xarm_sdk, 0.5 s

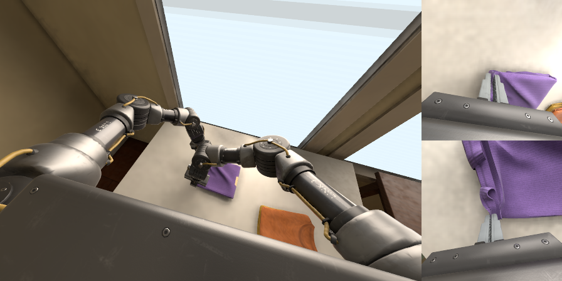R 354 162 42, 7 19 -98, -10 -98 -20, 2. L 519 154 42, -8 -25 -97, -10 -96 26, 7. Base. Head 14 54. Camera 121 19 784, 56 14 -81, 25 -97 0
right.set_servo_cartesian([354.3, 162.3, 41.9, -168.6, -2.8, -6.2])
right.set_gripper_position(19)
left.set_servo_cartesian([519.2, 154.3, 42.1, 165.1, 3.0, -6.6])
left.set_gripper_position(53)
base.move(0.0, 0.0, 0.0)
head.move(14.3, 54.4)

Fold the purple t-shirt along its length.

right.set_servo_cartesian([355.0, 165.1, 32.2, -168.1, -3.2, -6.3])
right.set_gripper_position(28)
left.set_servo_cartesian([520.5, 157.9, 30.9, 165.2, 2.8, -6.6])
left.set_gripper_position(48)
